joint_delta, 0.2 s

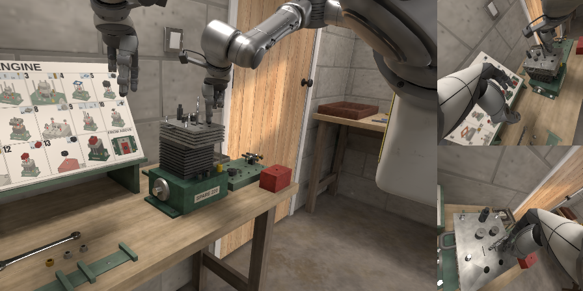R joints 101 39 -98 118 73 -94 146, 610 -69 255, 0 1 -100, 69 -72 -1, 1, tips 16 38 134, 17 63 135, 7 48 69, -11 46 61. L joints 122 76 -124 129 76 -30 49, 594 195 352, 0 0 -100, -81 58 0, 66, tips 12 -10 134, 26 -92 135, 7 -92 135, -11 -44 71. Torso joints 690. Base. Camera 42 512 422, 64 -71 -29, -73 -68 6

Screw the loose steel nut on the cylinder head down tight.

R502487504484526478529499t500500500i501499500m500500501r500499502 L501500501501500499501501t500500500i500500500m500500500r500500500 B500500500
